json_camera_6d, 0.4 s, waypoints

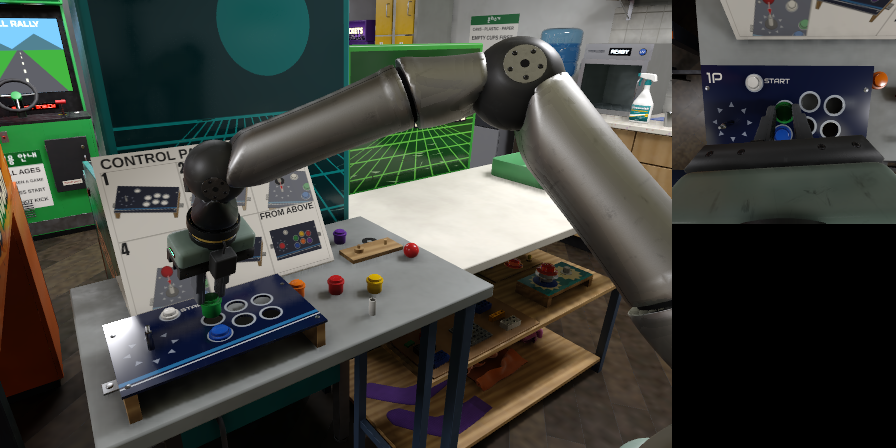R -195 104 685, -22 75 62, 79 -24 57, 23. Base. Camera 456, -1 -92 -38
{"arm": {"position": [-0.195, 0.104, 0.685], "rotation": [-0.579, -0.612, 0.538, 0.786, -0.244, 0.568], "gripper": 0.023}, "base": [0.000, 0.000, 0.000]}

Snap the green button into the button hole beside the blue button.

{"arm": {"position": [-0.195, 0.106, 0.686], "rotation": [-0.579, -0.612, 0.538, 0.786, -0.244, 0.568], "gripper": 0.000}, "base": [0.000, 0.000, 0.000]}
